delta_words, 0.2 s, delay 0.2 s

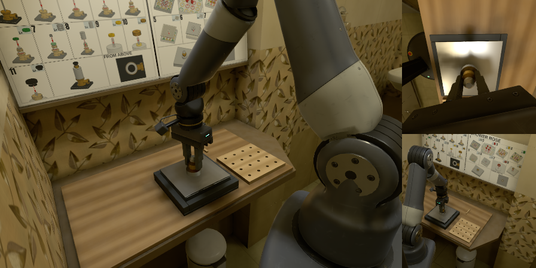R -40 401 582, 0 100 0, -77 1 64, 29. Base. Camera 492, -2 47 88, 100 5 0

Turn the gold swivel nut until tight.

R right 0 cw 49 close 29 B500500500
